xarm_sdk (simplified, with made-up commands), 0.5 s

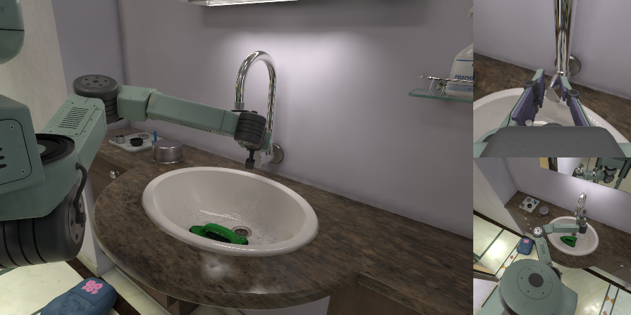R 874 76 966, 78 40 -47, 42 -91 -8, 27. Base. Camera 138 -419 1269, 73 58 -36, 63 -77 4
arm.set_servo_cartesian([873.7, 76.5, 966.1, -169.9, -61.2, 15.9])
arm.set_gripper_position(189)
base.move(0.0, 0.0, 0.0)

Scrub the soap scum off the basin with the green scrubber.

arm.set_servo_cartesian([869.9, 76.4, 965.1, -170.4, -61.0, 17.2])
arm.set_gripper_position(394)
